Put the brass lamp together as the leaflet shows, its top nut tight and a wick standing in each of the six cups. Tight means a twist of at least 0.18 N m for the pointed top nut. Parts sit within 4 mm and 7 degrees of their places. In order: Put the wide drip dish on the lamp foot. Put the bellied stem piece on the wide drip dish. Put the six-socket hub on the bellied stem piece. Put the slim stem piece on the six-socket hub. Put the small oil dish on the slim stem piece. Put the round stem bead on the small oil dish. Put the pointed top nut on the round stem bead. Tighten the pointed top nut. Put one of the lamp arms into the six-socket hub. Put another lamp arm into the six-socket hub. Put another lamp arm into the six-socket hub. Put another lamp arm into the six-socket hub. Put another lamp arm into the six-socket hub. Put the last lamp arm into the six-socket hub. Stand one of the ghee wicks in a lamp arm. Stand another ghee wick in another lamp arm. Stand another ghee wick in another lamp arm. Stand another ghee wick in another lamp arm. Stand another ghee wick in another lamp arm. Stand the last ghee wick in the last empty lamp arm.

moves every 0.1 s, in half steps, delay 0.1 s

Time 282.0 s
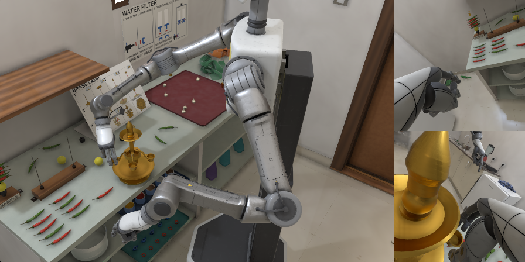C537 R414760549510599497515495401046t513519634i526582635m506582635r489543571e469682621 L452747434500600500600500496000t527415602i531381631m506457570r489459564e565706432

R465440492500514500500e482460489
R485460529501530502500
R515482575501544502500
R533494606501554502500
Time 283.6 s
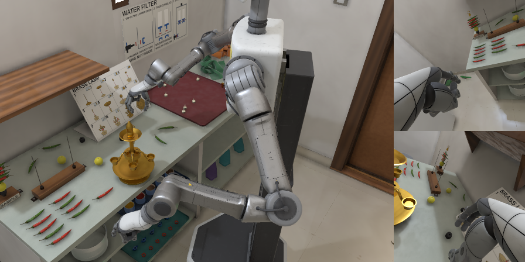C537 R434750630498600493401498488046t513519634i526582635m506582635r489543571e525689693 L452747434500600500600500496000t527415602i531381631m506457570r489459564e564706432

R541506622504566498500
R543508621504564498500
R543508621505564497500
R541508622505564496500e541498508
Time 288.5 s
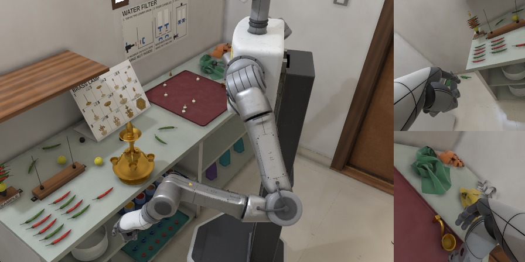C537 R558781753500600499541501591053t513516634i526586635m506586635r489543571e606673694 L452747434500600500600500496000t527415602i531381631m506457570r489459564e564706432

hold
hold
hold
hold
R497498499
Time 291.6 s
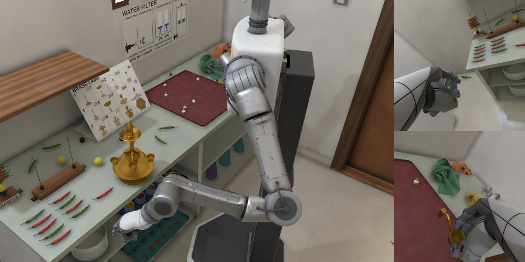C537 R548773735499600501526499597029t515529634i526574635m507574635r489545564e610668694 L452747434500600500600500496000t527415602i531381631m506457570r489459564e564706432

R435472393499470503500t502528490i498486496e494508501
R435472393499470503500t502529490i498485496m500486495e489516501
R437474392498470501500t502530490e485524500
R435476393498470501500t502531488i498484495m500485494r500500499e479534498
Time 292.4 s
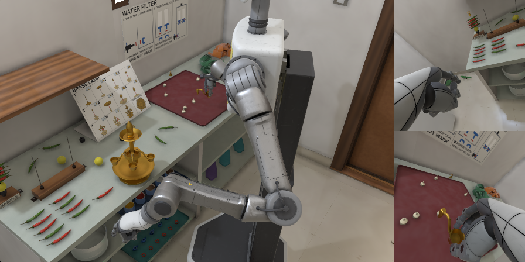C537 R521762689497600501481498598028t515529634i527573635m507574635r489546562e603679694 L452747434500600500600500496000t527415602i531381631m506457570r489459564e564706432

R437480392498470501500t501529490i497485496m499485495r500500499e449568484
R438482394498470501500t501528491i498486496m499486496e441570481
R436482395498470501500t501527491m500487496e434570477
R435482393496468502500t501525491e428570472
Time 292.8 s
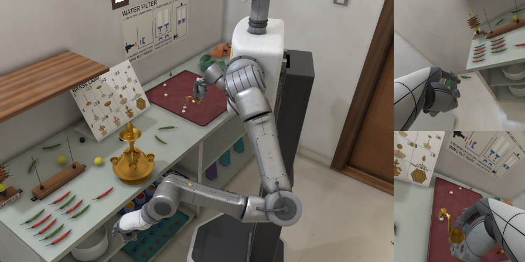C537 R507758665497600500459498591028t515529634i526574635m506574635r489546561e591695690 L452747434500600500600500496000t527415602i531381631m506457570r489459564e564706432

R437482392497470503500t500524492i498487496m500488495e421568468
R438484394499470503500t500523493i498488497m499488496e414564462
R438486394498470501500t500525492i498487496e410558458
R438486394498470501500t501527491i498486496m500487495e408550454
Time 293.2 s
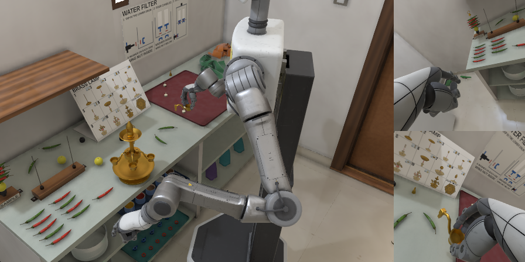C537 R493754641496600499439498580028t515529634i526574635m506574635r489546561e573710682 L452747434500600500600500496000t527415602i531381631m506457570r489459564e564706432

R438488394496470502500t501527491e407544451
R437488392496470502500t501528491e406536449
R438490394498470501500t501528491i497486496e407530446
R438490394496470502500t501528491e409522445
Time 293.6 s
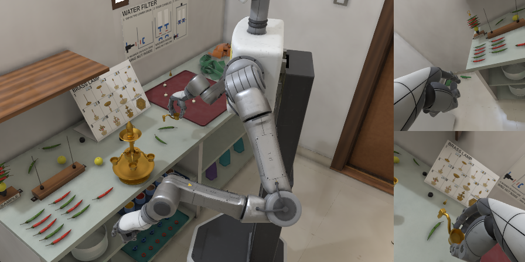C537 R479752617496600498423498564028t515529634i527573635m507574635r489546561e552721671 L452747434500600500600500496000t527415602i531381631m506457570r489459564e564706432

R439492396496470502500t501527491e411514446
R440494398496470502500t501527491e415508445
R439498407496476502500t501528491e423504447
R442502421496482502500t501528490e433500450
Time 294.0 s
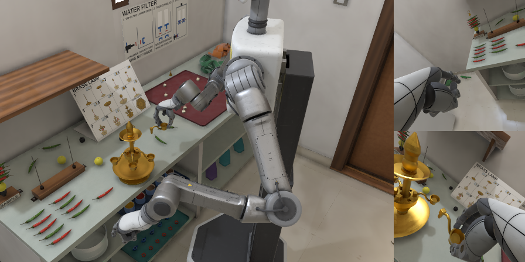C537 R465750594496600497411498545028t515529634i526574635m507574635r489546561e532724658 L452747434500600500600500496000t527415602i531381631m506457570r489459564e564706432

R444508440498490501500t501528490e447498456
R452514458498496501500t501528490e460498461
R469520475t501528490e480500476
R484524490t501528490i498485496
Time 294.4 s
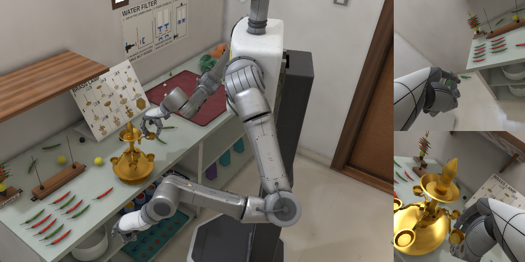C537 R452752579497600496407498536028t515529634i526574635m507574635r489546561e519724647 L452747434500600500600500496000t527415602i531381631m506457570r489459564e564706432

R496514500t500528490
Rt500528491
R502500504t500528491
Rt500527491i498486496
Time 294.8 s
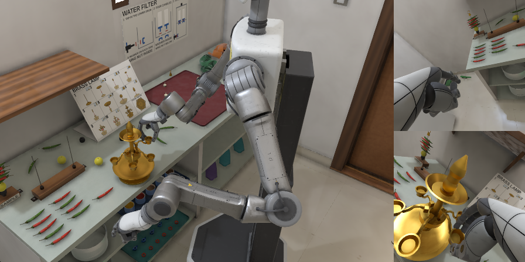C537 R450756577496600495407498536028t515529634i526574635m507574635r489546561e519724646 L452747434500600500600500496000t527415602i531381631m506457570r489459564e564706432

Rt500526491i498487496
R502500504499502498500t500525492m500488496
R503504505500502496500t500525492
R503504503500502496500t500525492
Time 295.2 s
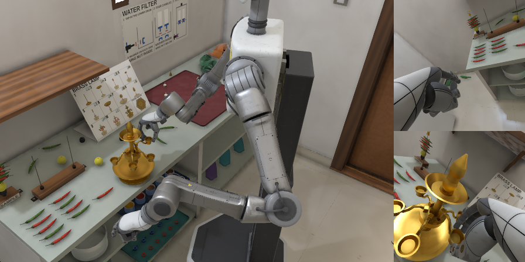C537 R450756577497600495407499537028t515529634i527573635m507574635r489546561e519724645 L452747434500600500600500496000t527415602i531381631m506457570r489459564e564706432

R503502501t500526491
R503500501t500526491
R503502501t500526491
R503508501t500527491i497486496m499487495
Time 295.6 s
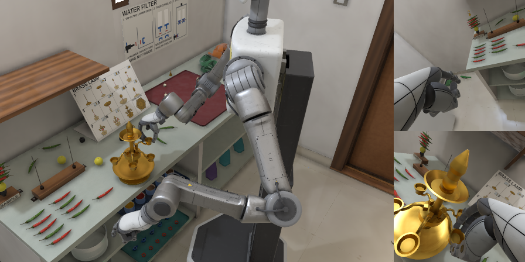C537 R450757578499600495407501538028t515529634i527573635m507574635r489546561e519725645 L452747434500600500600500496000t527415602i531381631m506457570r489459564e564706432

R503510503t500527491
R503506503t500527491
Rt500528491
Rt500528490i498485496m500486495
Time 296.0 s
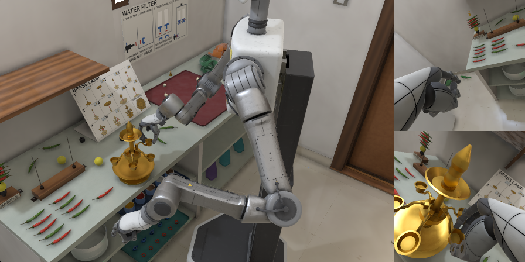C537 R450759578499600495407501538028t515529634i526574635m506574635r489546561e520725645 L452747434500600500600500496000t527415602i531381631m506457570r489459564e564706432

Rt500528490
Rt500528490
Rt500528491
Rt500527491i498486496m500487495
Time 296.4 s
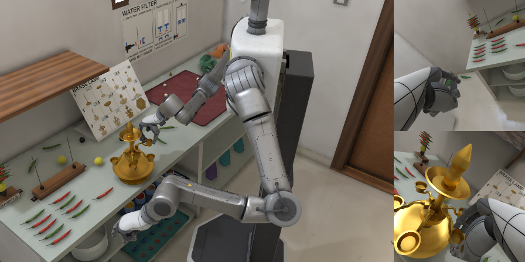C537 R450759578499600495407501538028t515529634i526573635m507574635r489546561e520725645 L452747434500600500600500496000t527415602i531381631m506457570r489459564e564706432

R503498503t500527491
Rt500526491i498487496
Rt499525492m499488496
Rt499525492
Rt499525492
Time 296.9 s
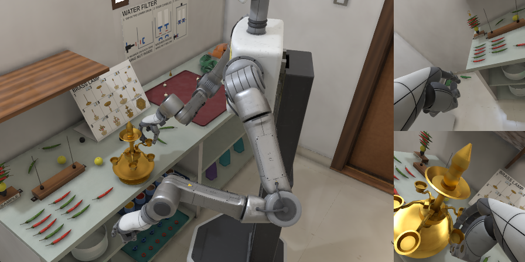C537 R450759578499600495407501538028t515529634i527573635m507574635r489546561e520725645 L452747434500600500600500496000t527415602i531381631m506457570r489459564e564706432

R503500503t499525492
R503508503t499525492
R503512503t499525491
R502512504502502499500t500526491m500487495
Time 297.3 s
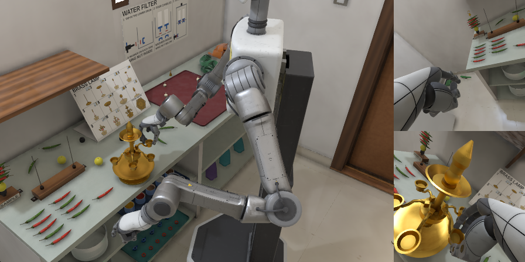C537 R450761578499600495407501538028t515529634i527573635m506574635r489546561e520725645 L452747434500600500600500496000t527415602i531381631m506457570r489459564e564706432

R501510502t500527491i497486496
Rt500530489i497485495m500485494
Rt500531489m499485494
Rt500532488i498485495
Rt501532488m499484494
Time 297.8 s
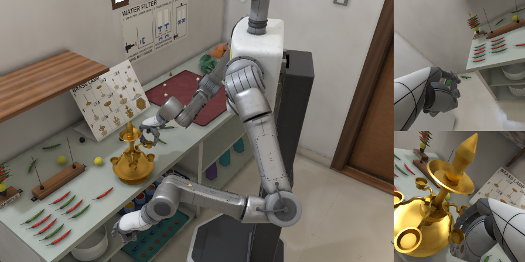C537 R450763578499600496408501538027t515529634i526572634m506573635r489546561e521726645 L452747434500600500600500496000t527415602i531381631m506457570r489459564e564706432

R503494501507500497500t500532488m500485494
R501486497520502491500t500531489i497486496e461490472
R500486496522502490500t500529489
R500492500513500494500t500529490i497486496m500486495
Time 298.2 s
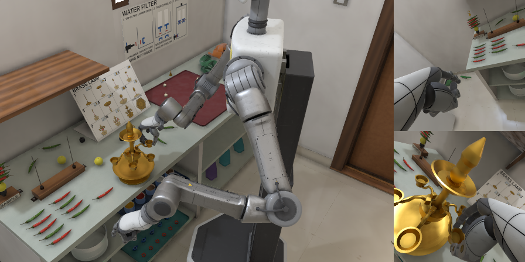C537 R450761578504600505408501539027t515530633i527572634m506573634r489546561e517725642 L452747434500600500600500496000t527415602i531381631m506457570r489459564e564706432

Rt499527490i497487496m500487495
Rt499527491
Rt499526492i498487497
R503500503t498519495i498491498m500491497
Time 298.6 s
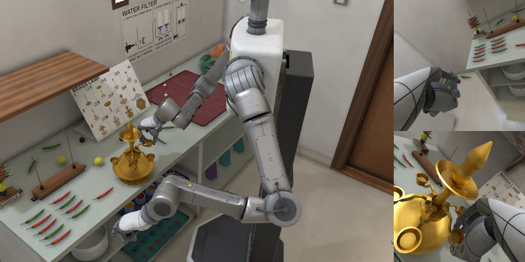C537 R450761578505599509408502539027t515529633i526573635m507573635r489546561e514724640 L452747434500600500600500496000t527415602i531381631m506457570r489459564e564706432

R503504503t497515496i498493499m500493498r499500499
R503508503t497511497i498495499m500494498
R503510503498500501500t497509497i499496499m500495498
Rt496507498i499496499m500496498
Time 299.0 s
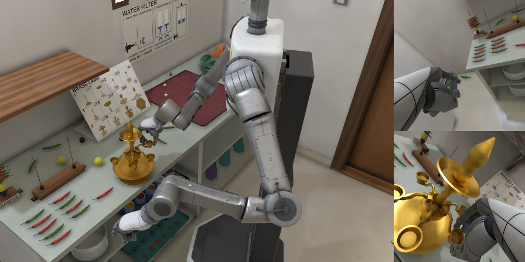C537 R450762578505600508408502539029t515529634i526573635m507574635r488546560e515724640 L452747434500600500600500496000t527415602i531381631m506457570r489459564e564706432

R503502501t497506499i499497499m500497499
R503500501t497506499
Rt497505499i500498499r500500501
Rt497505499i500498500
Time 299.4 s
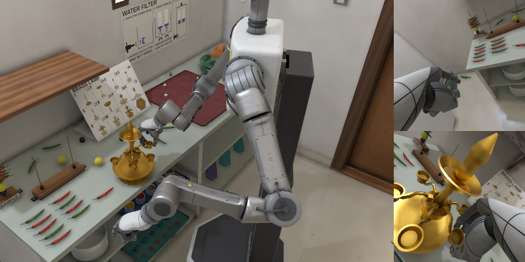C537 R450763578505600508408502539030t515528634i526574635m507574635r488546560e515724640 L452747434500600500600500496000t527415602i531381631m506457570r489459564e564706432

Rt499503500i500499500m500499500
Rt500501500i499500500m500499500r500500499
Rt500499500m500501500r500500499
Ri500501500
Rt500499500i500501500m500501500
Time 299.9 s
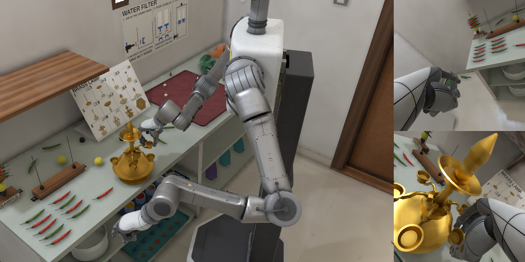C537 R450763578505600508408502539032t515527634i526575635m507575635r488546560e515724640 L452747434500600500600500496000t527415602i531381631m506457570r489459564e564706432

Rt500499500i500501500m500501500
Rt499495500i500505500m500505500r500500501
Rt499494500i500506500m500506500r500498505
Ri500504500m500504500r501497507
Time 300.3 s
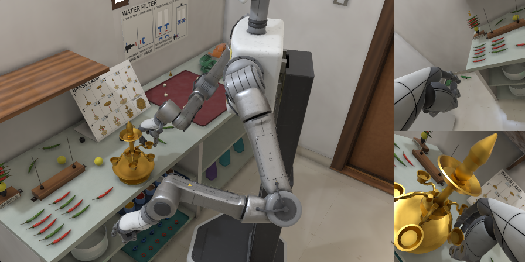C537 R450763578505600508408502539036t514525634i526577635m507577635r488546560e515724640 L452747434500600500600500496000t527415602i531381631m506457570r489459564e564706432

Ri500502500r501497507
Rr501499506
Rr500500504
hold
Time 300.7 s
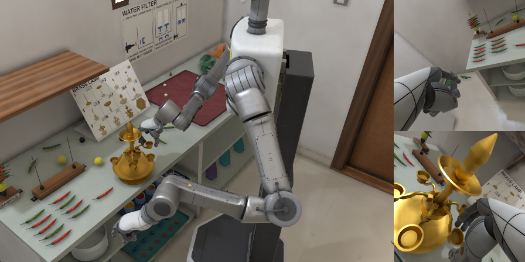C537 R450763578505600508408502539045t514520634i526581635m507581635r489543568e515724640 L452747434500600500600500496000t527415602i531381631m506457570r489459564e564706432

hold
R506478504r500500501
R511458510
R529448529
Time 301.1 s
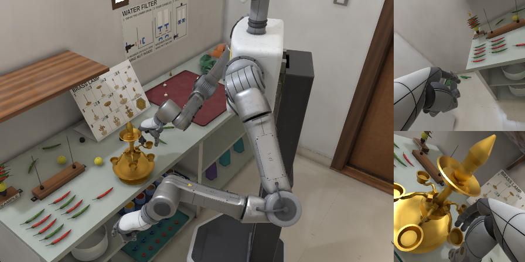C537 R450761578505600508408502539045t514520634i526582635m507581635r489543571e515724640 L452747434500600500600500496000t527415602i531381631m506457570r489459564e564706432

R545448550500502500500e519496542
R540460581500506500500e532492565
R525478607498510501500e543486579
R514490621498512501500e551478587
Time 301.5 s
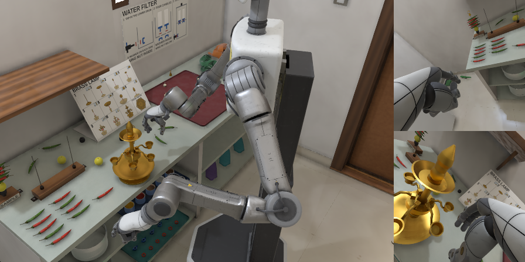C537 R457751589504600507409501540045t514520634i526582635m507581635r489543571e520723650 L452747434500600500600500496000t527415602i531381631m506457570r489459564e564706432

R509494624500512500500e553472586
R506496623500512500500e556468582
R506498623499512503500e558464579
R507500625499512503500e561460575
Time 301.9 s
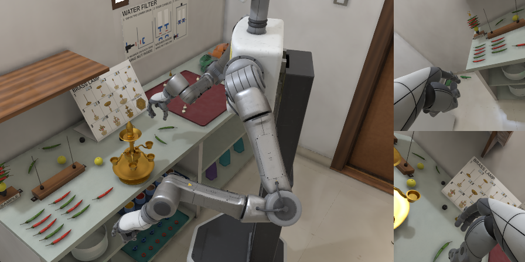C537 R459750615505600505412502548045t514520634i526582635m507581635r489543571e532717669 L452747434500600500600500496000t527415602i531381631m506457570r489459564e564706432

R509500624498514501500e561454571
R509500624499514503500e559450565
R507502625499512503500
R507504625499512503500
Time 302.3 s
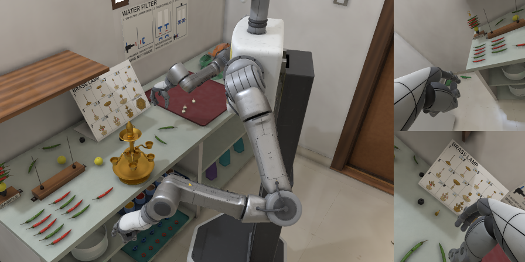C537 R460750643504600503418501557045t514520634i526582635m507581635r489543571e545707685 L452747434500600500600500496000t527415602i531381631m506457570r489459564e564706432

R506504623499512503500e551448545
R508504622499512503500e545446541
R507506625501512502500e542450534
R506508623502514504500e537456527
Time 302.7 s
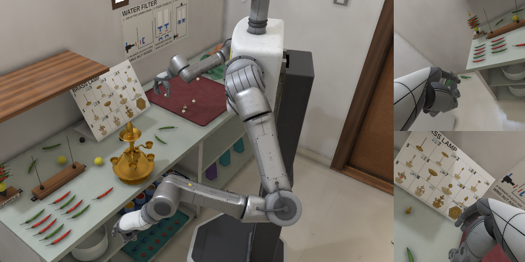C537 R460751670503600501423502564045t514520634i526582635m507581635r489543571e557696696 L452747434500600500600500496000t527415602i531381631m506457570r489459564e564706432

R508508622500514504500
R508510622499512503500
R507512620499512503500
R505512621500512504500e508476512
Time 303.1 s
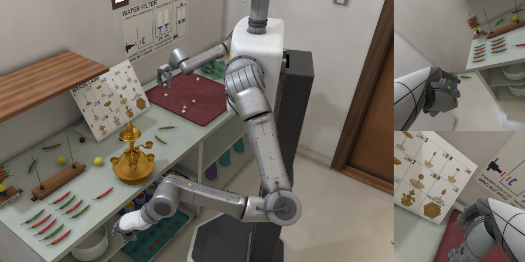C537 R461754697502600500429501571045t514520634i526582635m507581635r489543571e564687701 L452747434500600500600500496000t527415602i531381631m506457570r489459564e564706432

R502512620501510502500e499478512
R498512611501506502500e490488507
R494512597501504502500e484494503
R497510574503504501500e483498501
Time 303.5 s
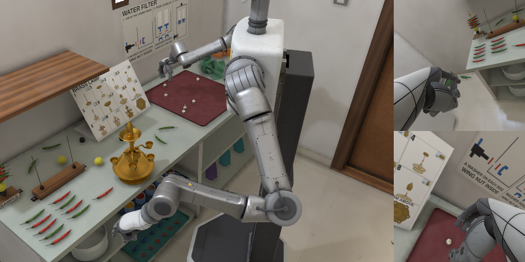C537 R461756723501600499434501575045t514520634i526582635m507581635r489543571e564682703 L452747434500600500600500496000t527415602i531381631m506457570r489459564e564706432

R498506547
R499502522
hold
hold
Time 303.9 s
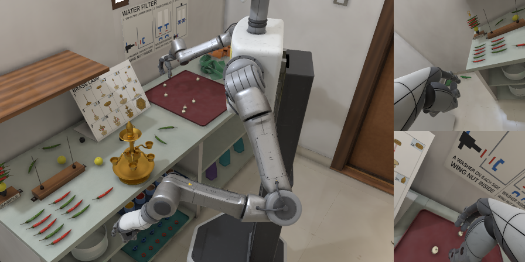C537 R460758735500600500436501577045t514520634i526582635m507581635r489543571e561681704 L452747434500600500600500496000t527415602i531381631m506457570r489459564e564706432

hold
hold
hold
R500498496
R500498496
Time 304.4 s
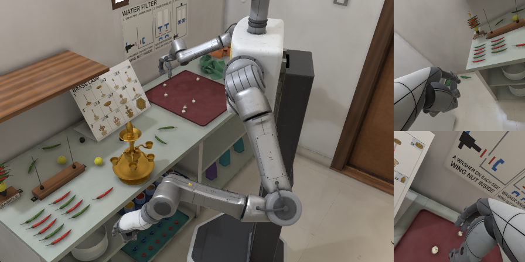C537 R460758735500600500436500577045t514520634i526582635m507581635r489543571e561681703 L452747434500600500600500496000t527415602i531381631m506457570r489459564e564706432

hold
hold
R501498497e503518492
Re506550475
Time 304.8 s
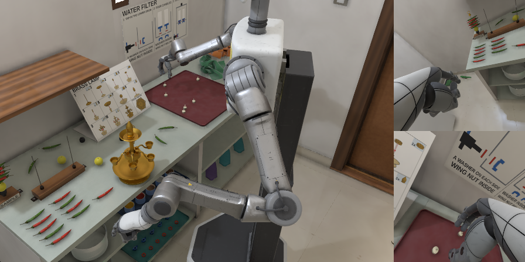C537 R460758735500600500436500577045t514520634i526582635m507581635r489543571e561682703 L452747434500600500600500496000t527415602i531381631m506457570r489459564e564706432

Re508572461
Re502580453
Re495580445
Re486578440
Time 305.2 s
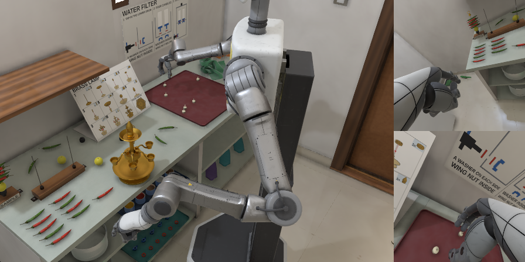C537 R459758735500600499436500576045t514520634i526582635m507581635r489543571e562695696 L452747434500600500600500496000t527415602i531381631m506457570r489459564e564706432

Re477576436
Re469572433
Re461566430
Re452558430
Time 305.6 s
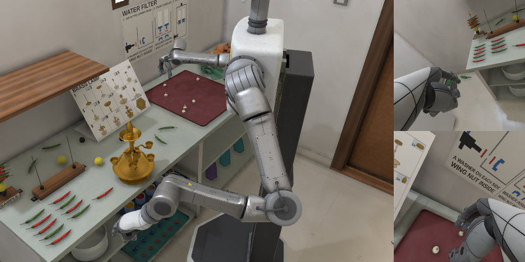C537 R460758735500600499436500577045t514520634i526582635m507581635r489543571e556715679 L452747434500600500600500496000t527415602i531381631m506457570r489459564e564706432

Re453546436
hold
hold
hold
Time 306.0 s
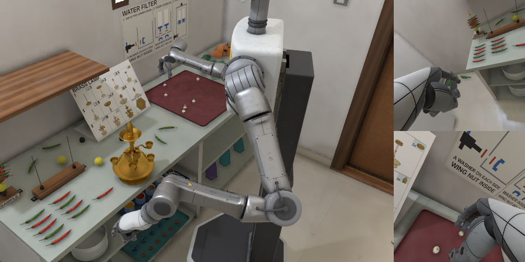C537 R460758735500600500436500577045t514520634i526582635m507581635r489543571e551721670 L452747434500600500600500496000t527415602i531381631m506457570r489459564e564706432

R525496502500498500500t500499500i500502500m500502500
R554494504500496500500t499496500i500504500m500504500
R583494504501492502500m500504500
R606492506499490503500
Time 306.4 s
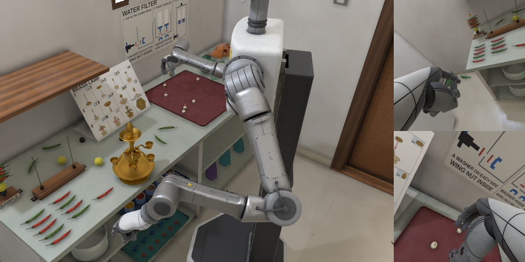C537 R465758735500600500435500576048t513519634i526583635m507583635r489543571e556721671 L452747434500600500600500496000t527415602i531381631m506457570r489459564e564706432

R620494506498488501500
R624500507499488498500
R624506507499488498500
R624508507498486501500
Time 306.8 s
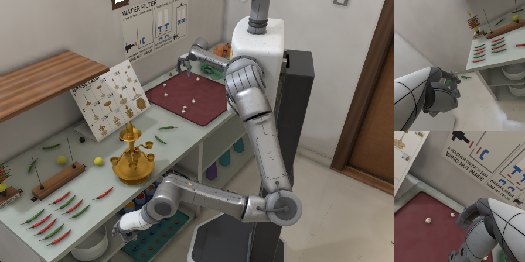C537 R490757736500600500428500570053t513516634i526585635m507586635r489543571e580719670 L452747434500600500600500496000t527415602i531381631m506457570r489459564e564706432

R624510507498486501500
R624514507500488500500e597466477
R624520507500490500500e589464474
R624524507498488501500e585456479
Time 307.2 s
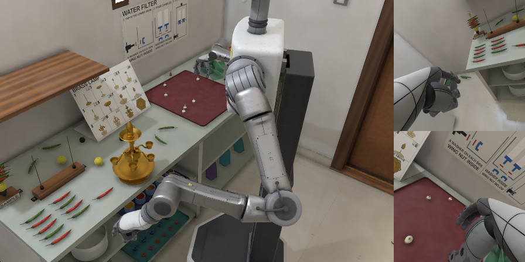C537 R517760738500600500422499562053t513516634i526585635m507586635r489543571e604712666 L452747434500600500600500496000t527415602i531381631m506457570r489459564e564706432

R622526507498488501500
R620530506500488500500
R620534506499488498500
R617536505499490498500
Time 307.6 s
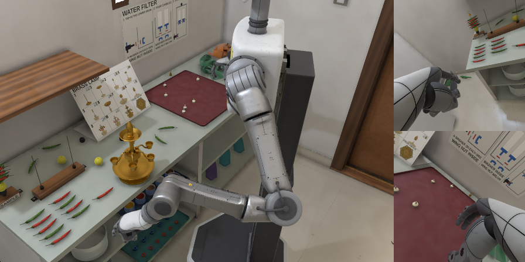C537 R544766740499600500416499555053t513516634i526585635m507586635r489543571e621702661 L452747434500600500600500496000t527415602i531381631m506457570r489459564e564706432

R602544506500492500500
R583552504500492500500e514488496
R549550502e497506499
R520542500e489514501
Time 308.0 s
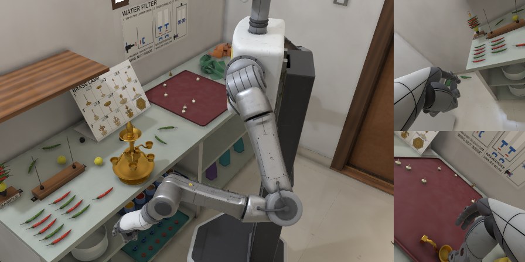C537 R567776741499600500412499548053t513516634i526585635m507586635r489543571e629695660 L452747434500600500600500496000t527415602i531381631m506457570r489459564e564706432

R503524501e490510502
Re496504502
R499498498
hold
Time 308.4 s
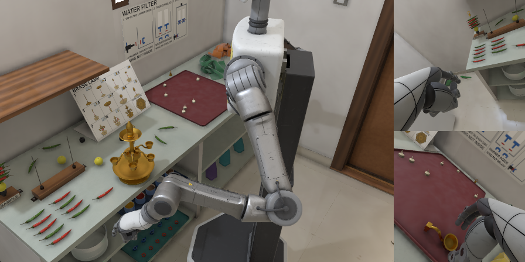C537 R569782742500600500412500548053t513516634i526585635m507586635r489543571e628697660 L452747434500600500600500496000t527415602i531381631m506457570r489459564e564706432

R500500500t501503500i500498500m500498500
R498516501500498500500t501507500i500495500m500495500
R498530501t502509500i500492500m500492500
R501534502t502511500i500490500m500490500
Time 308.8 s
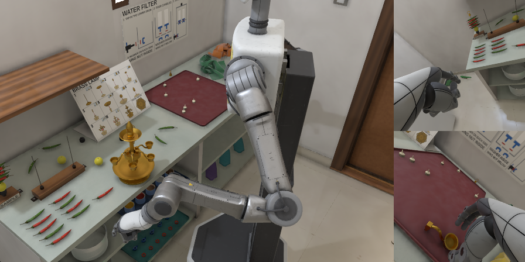C537 R569783742500600500412500547048t513519634i526583635m507584635r489543571e627697660 L452747434500600500600500496000t527415602i531381631m506457570r489459564e564706432

R499530503t500501500i500499500m500499500
R500518500t501511497i499495499m500495498r500500499
R499504498t501516496i499492499m500492498r500500497
Rt501517496i499491499m500491498
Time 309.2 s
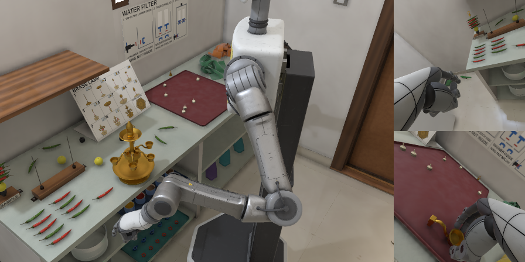C537 R569790742500600500412500547034t515526634i526577635m507577635r489543571e624700661 L452747434500600500600500496000t527415602i531381631m506457570r489459564e564706432

Rt501516496i499491498m500491498r500500497
Rt501519495i499490497m499490497r500501497
Rt501520495
Rt502521494i498490498m500490497r500501498
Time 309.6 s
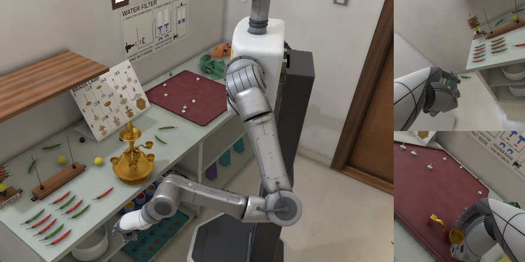C537 R569790742500600500412500547030t515528634i526575635m507575635r489543567e624700661 L452747434500600500600500496000t527415602i531381631m506457570r489459564e564706432

Rt502522494i498489498r500501498
Rt502523493i498488497m500490496
Rt502524493m500489496
Rt502525492i498487497m500488496
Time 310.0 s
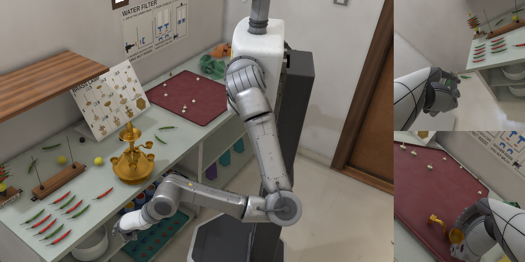C537 R569790742500600500412500547030t515529634i526575635m506574635r489545564e624700661 L452747434500600500600500496000t527415602i531381631m506457570r489459564e564706432

Rt502526492r500500499
Rt502528491i498486497
R498498501t502528490i498485496m499487495
Rt502529490
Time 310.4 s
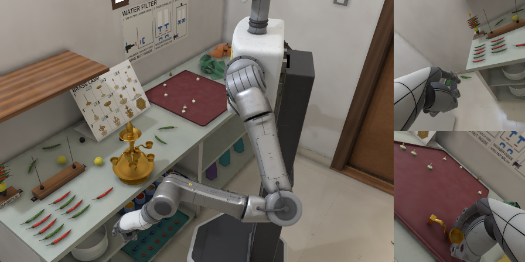C537 R569790742500600500412500547029t515529634i526575636m507574635r489545563e624700661 L452747434500600500600500496000t527415602i531381631m506457570r489459564e564706432

Rt502530489i497484495m500486494r500501499
Rt502531489i497483495m500485494r500501498
Rt503532488
R499486498t502531488
